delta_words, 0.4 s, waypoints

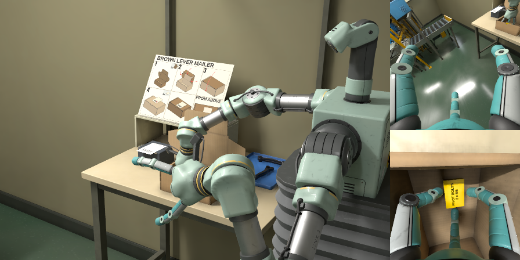R -25 827 1752, -3 96 27, 90 -9 44, 52, tips 0 -35 146, 30 17 146, -29 16 146. L -65 471 984, -59 38 71, 73 -13 67, 142, tips 0 82 147, 71 -41 147, -71 -41 147. Base. Camera 1703, 0 33 94, 100 -1 0

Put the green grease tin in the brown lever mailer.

R right 1 up 109 near 16 tipaway 2 cw 5 tipleft 2 open 3t500499500i500500500m498501500 L right 0 tipaway 0 B500500500
